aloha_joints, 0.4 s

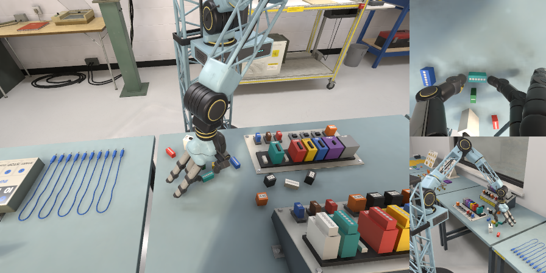R joints -1 53 -44 110 55 42 11, 584 -335 32, -1 -1 -100, 5 -100 1, 45, tips 0 -37 175, 30 120 161, 0 32 177, -30 121 160. Torso joints 517. Camera 964 -509 585, -67 30 -68, 44 90 -3
[-0.016, 0.919, -0.767, 1.917, 0.960, 0.726, 0.190, 0.30, 0.000, -0.037, 0.175, 0.030, 0.120, 0.161, 0.000, 0.032, 0.177, -0.030, 0.121, 0.160, 0.517]

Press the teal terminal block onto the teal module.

[-0.012, 0.921, -0.763, 1.917, 0.964, 0.721, 0.185, 0.34, 0.000, -0.038, 0.176, 0.030, 0.123, 0.158, 0.000, 0.037, 0.178, -0.030, 0.125, 0.156, 0.517]
